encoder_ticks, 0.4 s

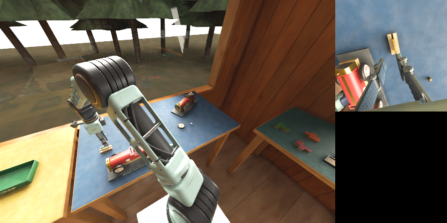R joints -26 38 2 88 -2 54 116, 516 253 108, -1 -1 -100, 100 5 -1, 28. Torso joints 332. Base. Camera -4 97 677, 68 -34 -65, -45 -89 0
1752,2482,2076,3052,2020,2667,3373,28,332,0,0,2048

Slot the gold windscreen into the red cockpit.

1730,2534,2067,3000,2024,2660,3413,28,332,0,0,2048
